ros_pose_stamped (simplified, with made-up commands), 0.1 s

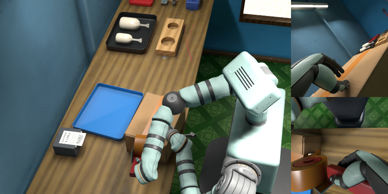R 425 51 221, 66 -70 -29, -28 13 -95, 16, tips 15 27 104, 16 59 106, 3 54 105. L 386 -206 164, 36 -51 -78, -67 45 -60, 19, tips 14 -24 104, 18 -56 105, 3 -55 106. Base. Camera 68 881 1585, 23 -64 -73, -96 -29 -5
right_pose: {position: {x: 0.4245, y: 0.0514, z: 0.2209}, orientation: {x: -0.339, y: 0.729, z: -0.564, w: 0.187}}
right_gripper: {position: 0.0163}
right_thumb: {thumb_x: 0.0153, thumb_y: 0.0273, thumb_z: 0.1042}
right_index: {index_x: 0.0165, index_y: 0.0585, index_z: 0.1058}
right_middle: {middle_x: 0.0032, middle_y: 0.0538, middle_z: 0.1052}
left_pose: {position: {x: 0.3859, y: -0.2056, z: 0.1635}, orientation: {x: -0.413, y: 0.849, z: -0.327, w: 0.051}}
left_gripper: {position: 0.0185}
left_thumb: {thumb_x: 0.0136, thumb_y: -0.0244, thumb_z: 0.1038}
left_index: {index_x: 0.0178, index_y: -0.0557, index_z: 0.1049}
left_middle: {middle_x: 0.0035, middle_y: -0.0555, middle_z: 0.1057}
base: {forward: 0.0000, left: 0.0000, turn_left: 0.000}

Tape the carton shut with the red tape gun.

right_pose: {position: {x: 0.4142, y: 0.0426, z: 0.2224}, orientation: {x: -0.318, y: 0.736, z: -0.575, w: 0.161}}
right_gripper: {position: 0.0011}
right_thumb: {thumb_x: 0.0048, thumb_y: 0.0499, thumb_z: 0.0940}
right_index: {index_x: 0.0170, index_y: 0.0347, index_z: 0.0970}
right_middle: {middle_x: 0.0041, middle_y: 0.0445, middle_z: 0.1019}
left_pose: {position: {x: 0.3879, y: -0.2037, z: 0.1579}, orientation: {x: -0.415, y: 0.849, z: -0.321, w: 0.053}}
left_gripper: {position: 0.0404}
left_thumb: {thumb_x: 0.0064, thumb_y: -0.0034, thumb_z: 0.1051}
left_index: {index_x: 0.0178, index_y: -0.0559, index_z: 0.1049}
left_middle: {middle_x: 0.0034, middle_y: -0.0554, middle_z: 0.1060}
base: {forward: 0.0000, left: 0.0001, turn_left: 0.000}
